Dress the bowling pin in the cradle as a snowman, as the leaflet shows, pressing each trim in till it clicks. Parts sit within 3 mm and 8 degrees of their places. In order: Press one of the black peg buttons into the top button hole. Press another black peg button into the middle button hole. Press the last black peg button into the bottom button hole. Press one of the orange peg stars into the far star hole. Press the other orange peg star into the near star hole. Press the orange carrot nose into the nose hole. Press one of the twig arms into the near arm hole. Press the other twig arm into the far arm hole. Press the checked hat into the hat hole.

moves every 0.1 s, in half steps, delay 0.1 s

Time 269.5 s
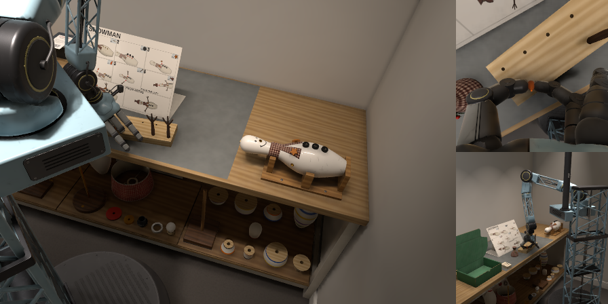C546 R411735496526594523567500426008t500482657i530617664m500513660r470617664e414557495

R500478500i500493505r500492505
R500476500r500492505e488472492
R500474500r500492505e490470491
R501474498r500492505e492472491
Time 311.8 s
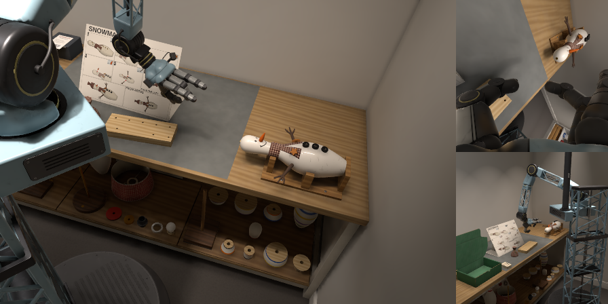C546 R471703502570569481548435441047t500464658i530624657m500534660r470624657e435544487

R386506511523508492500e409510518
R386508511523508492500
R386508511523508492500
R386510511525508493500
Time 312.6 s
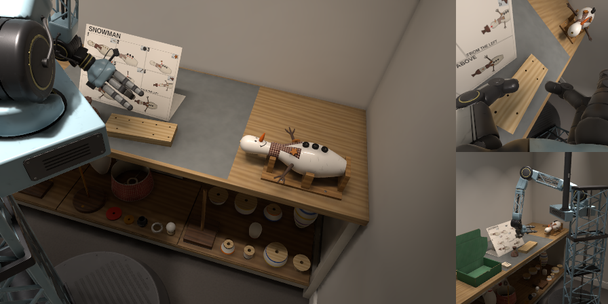C546 R423707508576565497533457416047t500464658i530624657m500534660r470624657e398551492

R388518510526508496500
R388520512526506496500
R388524512528506496500
R388526510528506496500
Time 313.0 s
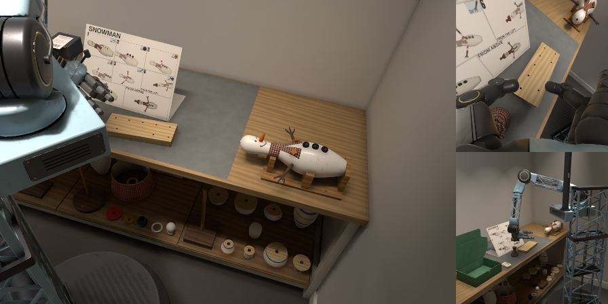C546 R400710510578562505527473408047t500464658i530624657m500534660r470624657e380558492

R392530511528506498500
R398532513530506499500
R417532510523504499500e425546479
R439530506517502499500
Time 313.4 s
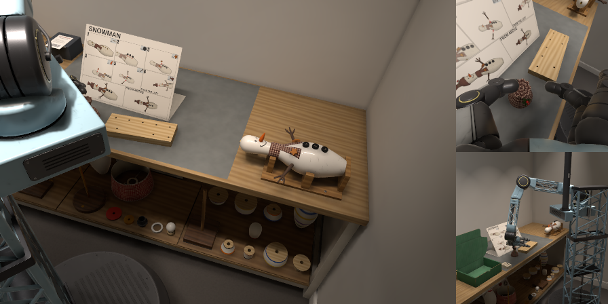C546 R377716513580559513522492403047t500464658i530624657m500534660r470624657e362568489

R467522506
R486516504
R499508504
R500506500
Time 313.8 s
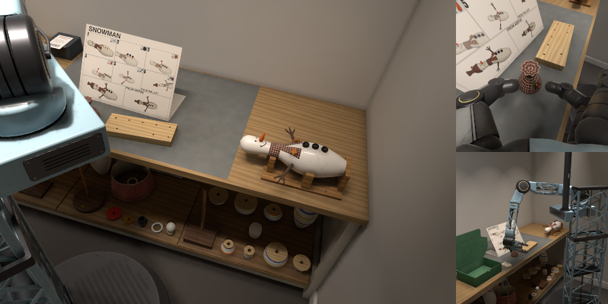C546 R368721515581557517520500402047t500464658i530624657m500534660r470624657e354575487

hold
hold
hold
R514510502
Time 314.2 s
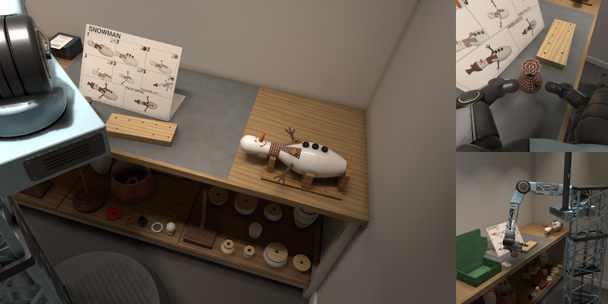C546 R368722515580557517521500402047t500464658i530624657m500534660r470624657e354576487

R525520506
R533526508
R533526508
R531524507
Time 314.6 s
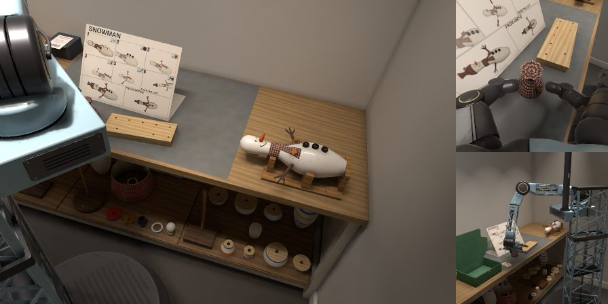C546 R373726516581557517521500402047t500464658i530624657m500534660r470624657e356578488

R527522506
R525518506
R522514505
R514508502
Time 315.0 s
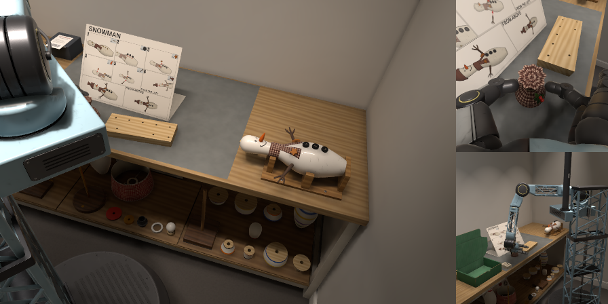C546 R379731517580557517521500402047t500464658i530624657m500534660r470624657e358582489

hold
hold
Rt500501500m500499500
Rt500504500m500495500
hold
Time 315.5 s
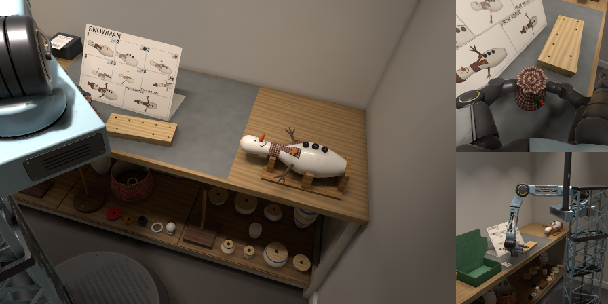C546 R380731518580557517521500402046t500464658i530624657m500534660r470624657e359583490

Rm500495500
Rt500505500m500495500
Rt500505500m500495500
Rm500495500
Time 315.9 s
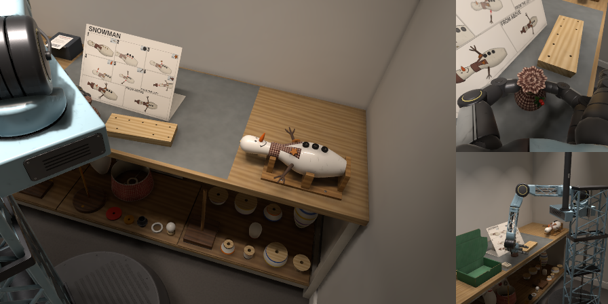C546 R380731518580557517521500402035t500469658i530624657m500527660r470624657e359583490

Rt500504500m500495500
Rt500503500m500496500
Rt500503500m500496500
Rt500504500m500496501
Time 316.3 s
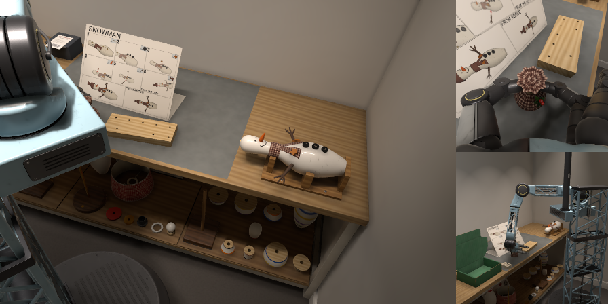C546 R380731518580557517521500402026t500473658i530624657m500522660r470624657e359583490

Rt500504500m500496501
Rt500501500m500501500
Rt500504497i500498502m500493496r500498502
Rt500508495i500493506m500485491r500496504
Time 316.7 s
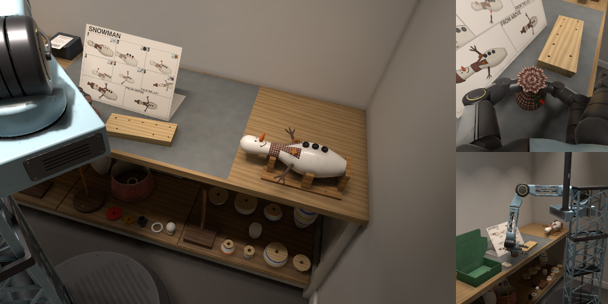C546 R380731518580557517521500402023t500475659i530624657m500521661r470624657e359583490

Rt500512493m500479488r500493506
R500498500i500492506m500481490r500492506
R500492500t500513494i500492506m500481491r500492506
R500484500i500492506r500492506
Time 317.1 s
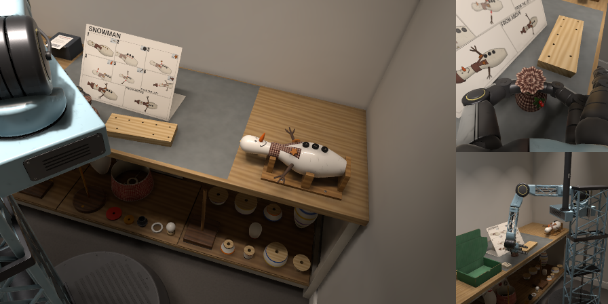C546 R380731518580557517521500402019t500476657i530616663m500518658r470617663e359583489

R500478500i500492505r500492505
R501474498i500492505r500492505
R501472498t500511494i500492505m500483492r500492505
R500474500t500508496i500492505m500489495r500492505
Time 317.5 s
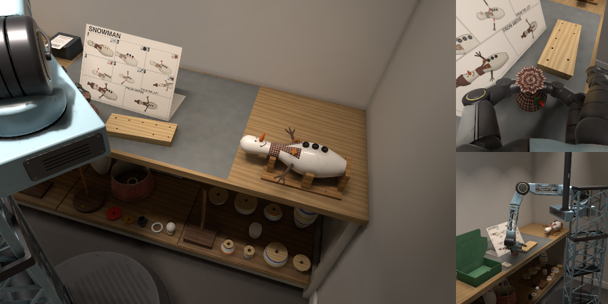C546 R380727518580557517521500402019t500476658i530607670m500518659r470608669e360579489

R500484500t500506497i500492505m500492497r500492505
Ri500493503r500491504
Rr500493503
Rr500495502
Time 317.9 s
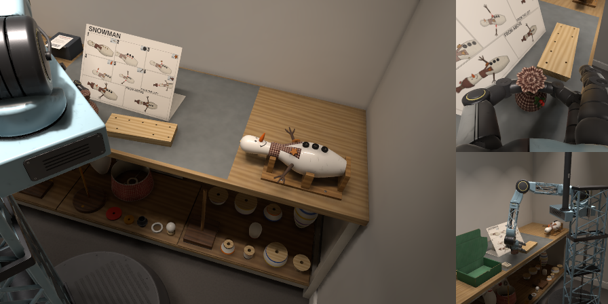C546 R380724518580557517521500402020t500476658i530597675m500519660r470597675e360576489

R502496499i500498501
R511484497496498501500
R521472494487494500500
R539464489475486501500
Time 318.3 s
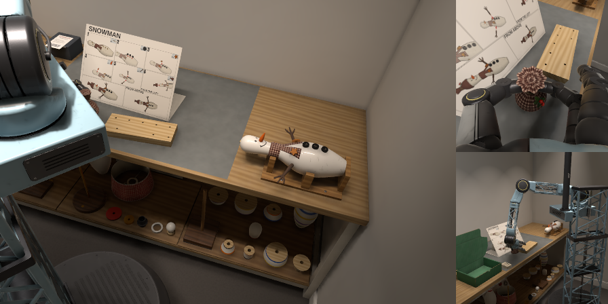C546 R381722517580558517522497402020t500476658i530595676m500519660r470595676e361574489

R557462484463478499500m500490496
R571464480454472499500t500508496m500488494
R578466478452470500500t500509495m500486493e565448507
R582470477452470500500t500510495m500484492e570446505
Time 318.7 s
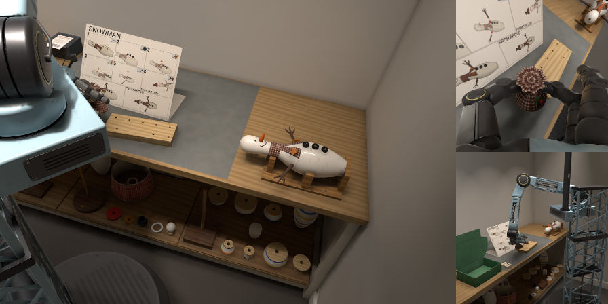C546 R393715514578561514538471412020t500476658i530595676m500519659r470594676e372564491

R585474476454470500500t500511494m500482491e572452503
R587480475454470500500t500513494m500480490e577458503
R590482473453470502500e575460500
R590486473455470503500t500513493m500481490
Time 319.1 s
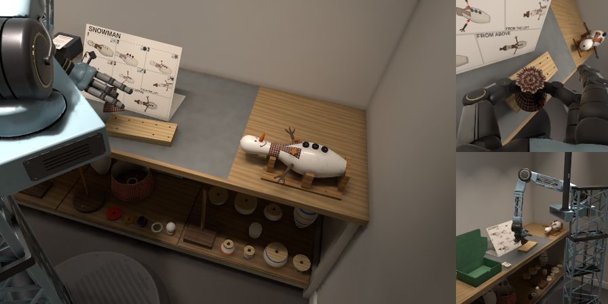C546 R411710509575565509556445438019t500476658i530595676m500518659r470594676e386554492

R592488474455468503500
R594490474455466503500
R594492472456466505500
R592496472458466506500
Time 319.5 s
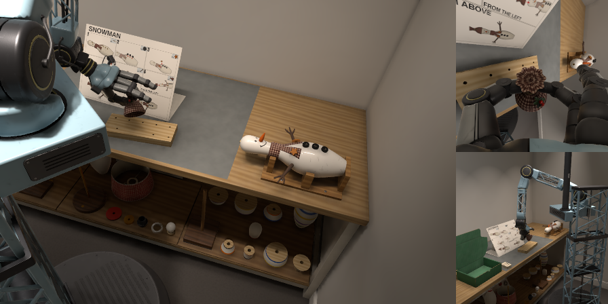C546 R430708503572569505568431474019t500476658i530595676m500518659r470594676e402547491

R594498472458466506500
R594502472456466505500
R596502473458464506500
R597506471460464509500
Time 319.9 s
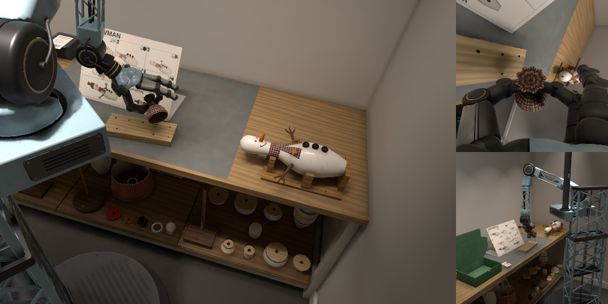C546 R450708497568573500573433514019t500476658i530595676m500518659r470594676e417543489

R595508471460464509500
R596512473460462509500e554498489
R596514473460462509500
R594518472461462511500
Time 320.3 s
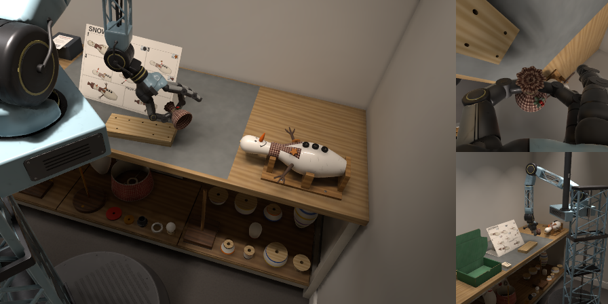C546 R470710491564577496567447552019t500476658i530595676m500518659r470594676e430542487

R597520471463462512500
R597524471463460512500
R596528473463460512500
R594532474465460512500
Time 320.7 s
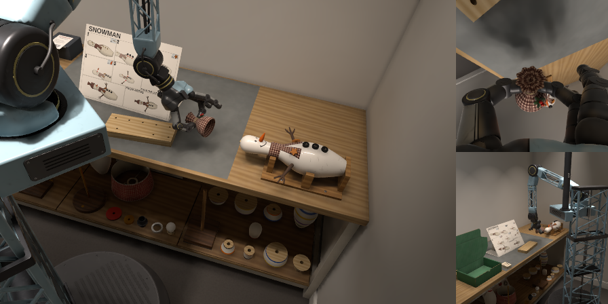C546 R488714486560579491554468578019t500476658i530595676m500518659r470594676e442544485

R590534473467462511500
R574532479476472509500
R555528485486482506500
R535520490493492502500
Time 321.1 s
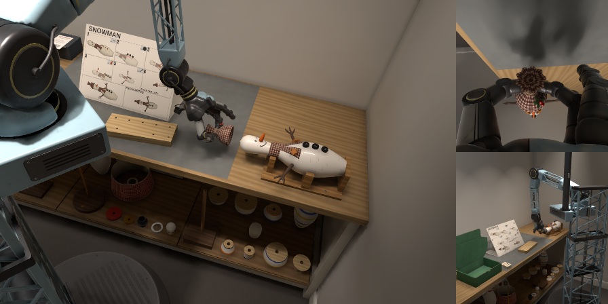C546 R507722480556582487532493595019t500476658i530595676m500518659r470594676e451550484

R521512494
R509506497t500511494i500499500m500483492
R505504497t500508496i500498501m500489495r500498501
R502502499t500505497m500492497
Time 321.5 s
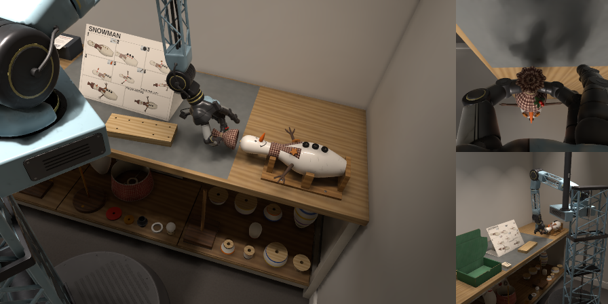C546 R511725479556582487530495595019t500476658i530594677m500518659r470594676e454554484

Rr500499500
Ri500501500
R500500500500498500500t500506497i500501499r500501500
hold
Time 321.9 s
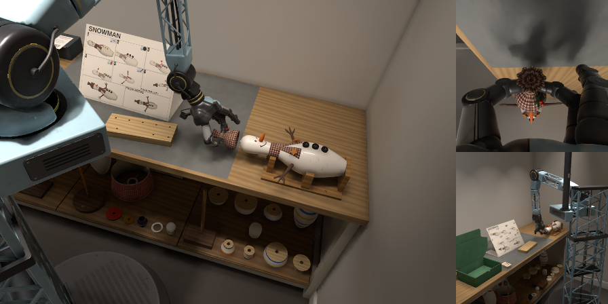C546 R511725479556582487530495595020t500475658i530594677m500518660r470593677e454554484

hold
R509500497501498502500
R521502494501494502500
R528502492m500490495
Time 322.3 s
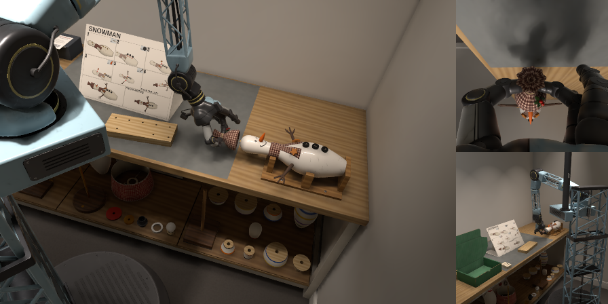C546 R513725479555582488528495596020t500475658i530594676m500518660r470594677e455554484

R526502491m500491496
R525500495
R525500495
R521498494
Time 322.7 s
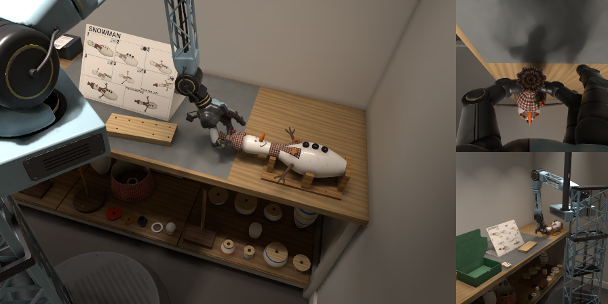C546 R518726477555583489527495596020t500475658i530594676m500518660r470594677e459554482

R516498495
R513498498
R511500497
R507500498
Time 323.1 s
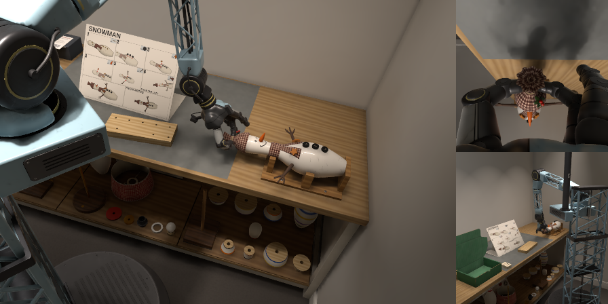C546 R521726476555583489527495596020t500475658i530594676m500518660r470594677e461555481

Rt500507497i500501500m500489495r500501499
Rt500509496m500487493
Rt500510495m500485492
R502500501t500512494m500483490
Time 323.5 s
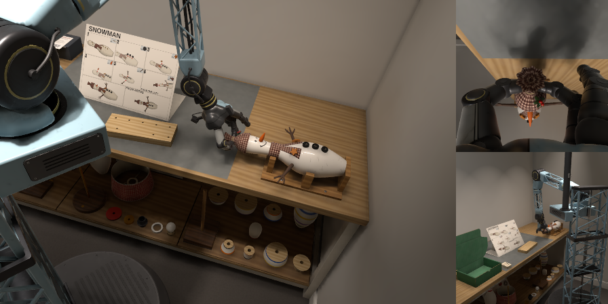C546 R522726476555583489527495596020t500475658i530595676m500518660r470594676e462555481

R506500500t500513493m500481489
R511498497m500481490
R515498498
R513498498
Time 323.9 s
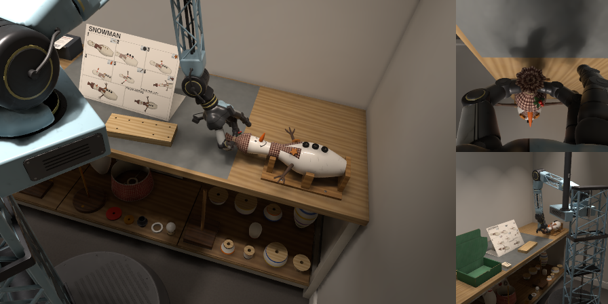C546 R523726476555583489527495596019t500475658i530595676m500517659r470595676e462555481

R511498497
hold
R502500499
R498500501500498500500
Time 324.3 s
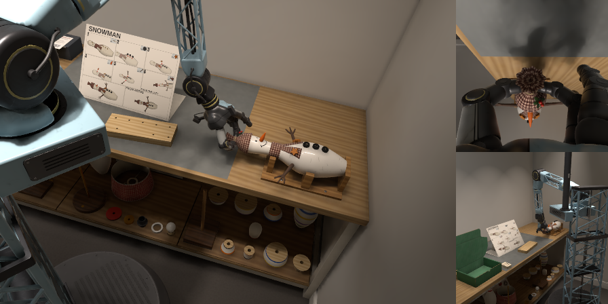C546 R524725476555583489527495596019t500475657i530595676m500518659r470595676e463555480

R491500501
R489500503
R489500503
hold
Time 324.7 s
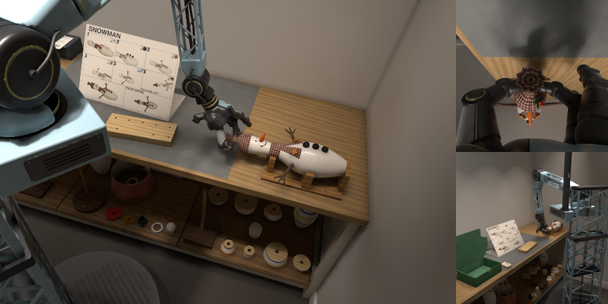C546 R523726476555583489527495596019t500475658i530595676m500517659r470595676e463555480

hold
R493498504
hold
R493500502t500510495m500486492
R498500501t500504499m500495498
R500498500t500499500m500499500
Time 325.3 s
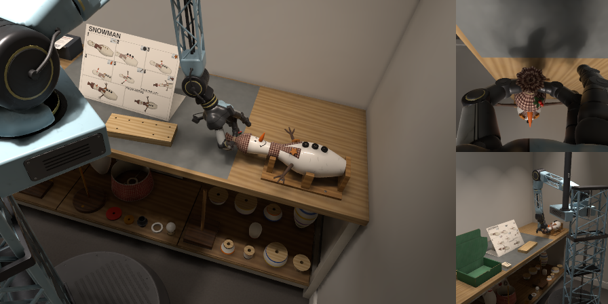C546 R523726476555583490526495596019t500475658i530595676m500517660r470595676e462555480

R502498501m500501500
R502500499t500499499
R502500499t500499499m500501499
Rt500497499m500503499
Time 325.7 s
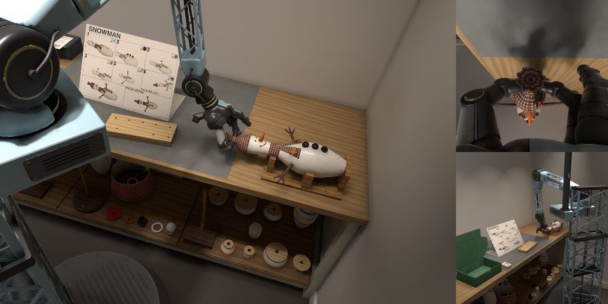C546 R523725476555583490526495596023t500473658i530595676m500519660r470595676e462554480

Rt500494501i500510495m500509500r500510495
Rt500491500i500518490m500512500r500516491
R500498500t500491502i500519489m500512501r500517491
Rt500494500i500516489r500516490
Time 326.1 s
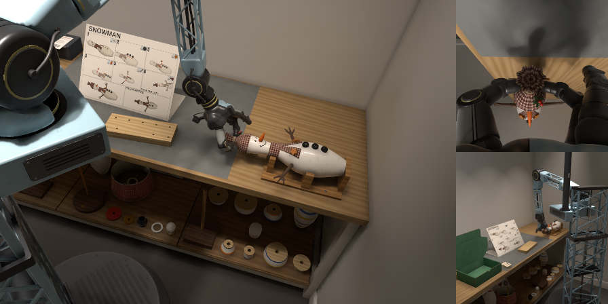C546 R523725476555583490526495596038t500467658i530607670m500528660r470606670e463555480

Rt500498500i500513490r500513491
Ri500510492r500511491
hold
hold
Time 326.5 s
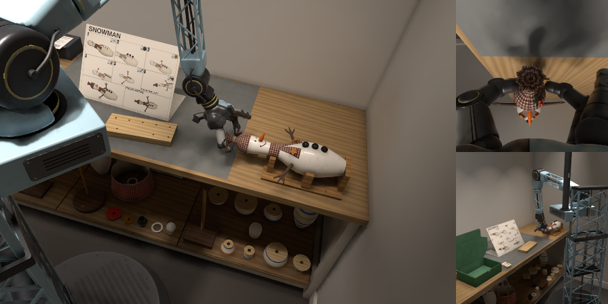C546 R523725476555583490526495596047t500463658i530623659m500534660r470621660e462554480

R494486500i500501499r500502498
R489472501
R484454504
R480442502
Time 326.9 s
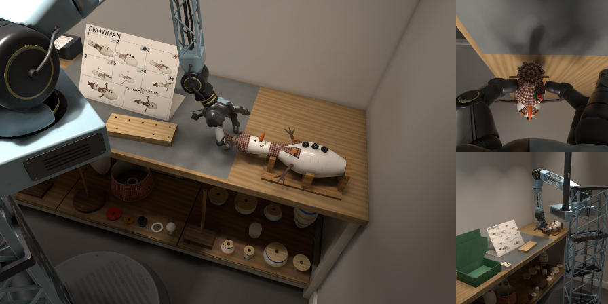C546 R522721476555583490526495596047t500463658i530624657m500534660r470624657e461552480

R480422504503498503500
R480408502509496505500
R487396500515492507500e490390443
R492394498516490509500e488388436
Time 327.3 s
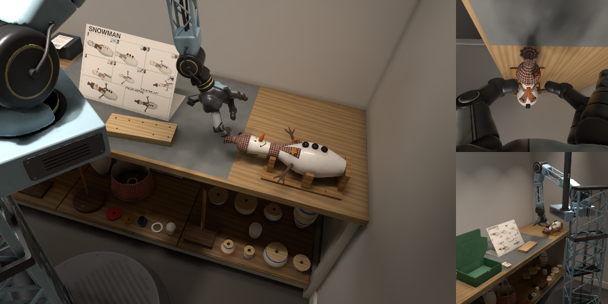C546 R518704477554584495524491597047t500463658i530625657m500534660r470624657e457536475

R495396496517490512500e504390418
R499406496516490509500e523400405
R504428495512494508500
R502450499509496505500
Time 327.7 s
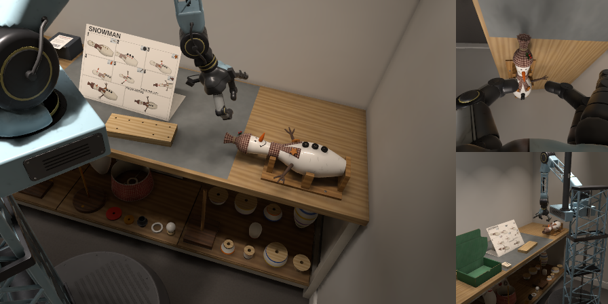C546 R517684476548587509517481597047t500463658i530625657m500534660r470624657e458513458

R499474502
hold
hold
hold
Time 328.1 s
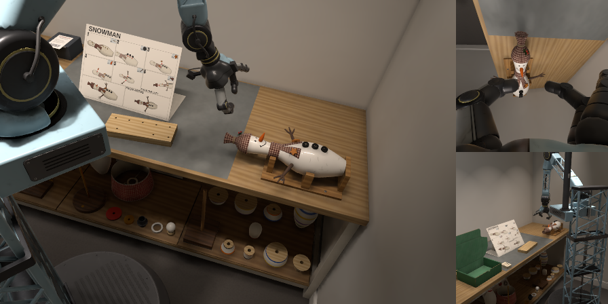C546 R517679476547588512517478596047t500463658i530625657m500534660r470624657e459507451

hold
R500500500
hold
hold
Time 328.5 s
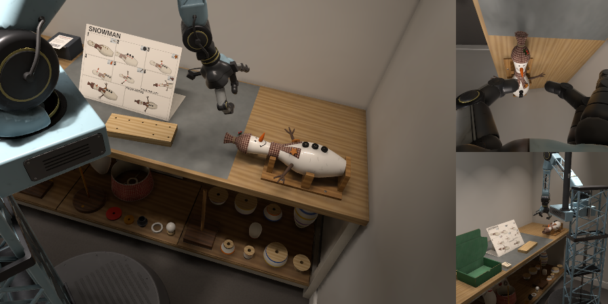C546 R517679477547588512517478596047t500463658i530625657m500534660r470624657e459507451

hold
hold
hold
hold
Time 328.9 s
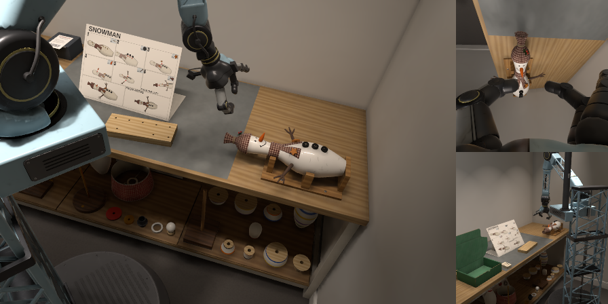C546 R517679477547588512517478596047t500463658i530625657m500534660r470624657e459507451

done
